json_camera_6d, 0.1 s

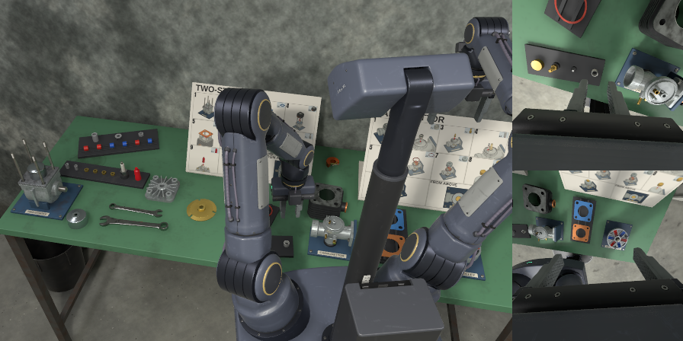R 488 -131 1198, -2 73 68, 99 -5 9, 110. L 95 117 1357, -2 73 68, 99 -5 9, 30. Base. Camera 1137, 2 -73 -68
{"right": {"position": [0.488, -0.131, 1.198], "rotation": [-0.099, -0.677, 0.729, 0.995, -0.051, 0.088], "gripper": 0.110}, "left": {"position": [0.095, 0.117, 1.357], "rotation": [-0.100, -0.679, 0.728, 0.995, -0.053, 0.088], "gripper": 0.030}, "base": [0.000, 0.000, 0.000]}

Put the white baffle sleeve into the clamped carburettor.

{"right": {"position": [0.488, -0.131, 1.198], "rotation": [-0.099, -0.677, 0.729, 0.995, -0.052, 0.088], "gripper": 0.110}, "left": {"position": [0.090, 0.147, 1.367], "rotation": [-0.099, -0.681, 0.726, 0.995, -0.054, 0.085], "gripper": 0.030}, "base": [0.000, 0.000, 0.000]}
